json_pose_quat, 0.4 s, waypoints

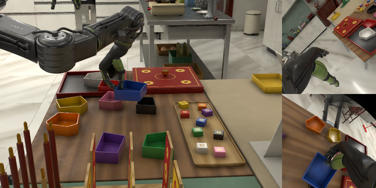R 420 -380 99, 21 -19 -96, -72 63 -28, 0, tips 15 39 124, 24 54 125, 6 53 125, -10 42 57, -22 41 52. L 500 274 275, 0 0 -100, -82 57 0, 96, tips 15 12 123, 21 -106 124, 4 -106 125, -13 -107 122, -28 -104 102. Base. Camera -78 -1327 495, 49 79 -37, 85 -53 -1
{"right": {"position": [0.420, -0.380, 0.099], "rotation": [0.057, -0.408, 0.901, -0.132], "gripper": 0.000, "thumb": [0.015, 0.039, 0.124], "index": [0.024, 0.054, 0.125], "middle": [0.006, 0.053, 0.125], "ring": [-0.010, 0.042, 0.057], "little": [-0.022, 0.041, 0.052]}, "left": {"position": [0.500, 0.274, 0.275], "rotation": [0.003, -0.466, 0.885, 0.000], "gripper": 0.096, "thumb": [0.015, 0.012, 0.123], "index": [0.021, -0.106, 0.124], "middle": [0.004, -0.106, 0.125], "ring": [-0.013, -0.107, 0.122], "little": [-0.028, -0.104, 0.102]}, "base": [0.000, 0.000, 0.000]}

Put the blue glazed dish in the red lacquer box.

{"right": {"position": [0.401, -0.267, 0.098], "rotation": [0.063, -0.442, 0.886, -0.126], "thumb": [0.017, 0.055, 0.117], "index": [0.021, 0.046, 0.122], "middle": [0.006, 0.046, 0.121], "ring": [-0.010, 0.042, 0.056], "little": [-0.022, 0.042, 0.051]}}
